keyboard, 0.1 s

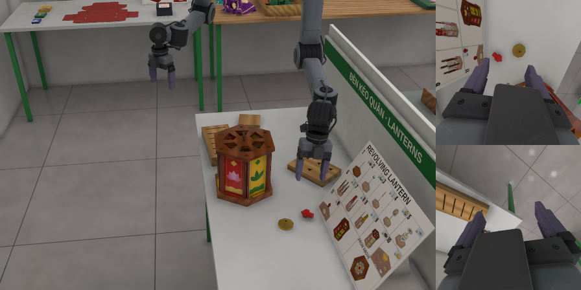R -242 812 1770, 0 100 0, -78 0 62, 94. L 278 879 1190, -9 98 -19, -99 -10 -5, 68. Base. Camera 1080, -1 54 84, 100 2 0

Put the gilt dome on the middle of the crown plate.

L> a6 f15 w1 k3 e3 x1
